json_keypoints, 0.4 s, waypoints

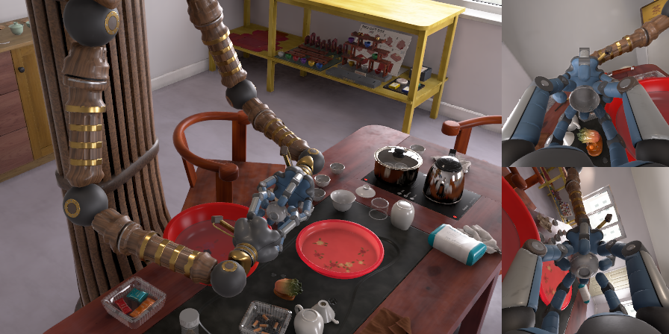R 533 -151 224, 0 100 0, 92 0 38, 69, tips 0 -45 178, 44 0 178, 0 44 178, -44 0 178. L 532 -138 221, -1 -100 0, -92 0 39, 50, tips 0 33 178, 36 0 179, 0 -36 178, -35 0 179. Base. Camera 955 -1294 1108, -34 78 -52, 91 41 2
{"right": {"points": [532.3, -270.9, 224.0, 491.5, -150.8, 206.6, 574.0, -151.1, 240.8], "thumb": [0.0, -44.8, 178.4], "index": [44.1, 0.0, 178.4], "middle": [0.0, 44.1, 178.4], "ring": [-44.1, 0.0, 178.4]}, "left": {"points": [532.3, -18.0, 221.5, 499.5, -137.9, 234.9, 563.8, -138.2, 208.1], "thumb": [0.0, 32.7, 178.5], "index": [36.4, -0.3, 178.6], "middle": [-0.1, -36.5, 178.4], "ring": [-35.3, -0.1, 178.8]}, "base": [0.0, 0.0, 0.000]}

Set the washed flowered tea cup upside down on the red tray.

{"right": {"points": [532.4, -271.0, 225.2, 495.2, -151.1, 208.3, 570.4, -150.9, 239.2], "thumb": [0.0, -40.8, 178.4], "index": [40.1, 0.0, 178.4], "middle": [0.0, 40.1, 178.4], "ring": [-40.1, 0.0, 178.4]}, "left": {"points": [533.1, -18.3, 222.5, 506.3, -138.0, 232.0, 557.2, -138.5, 211.1], "thumb": [0.0, 27.1, 176.1], "index": [28.3, -0.2, 175.6], "middle": [-0.1, -28.3, 175.5], "ring": [-27.8, -0.1, 176.4]}, "base": [-0.1, 0.0, 0.000]}
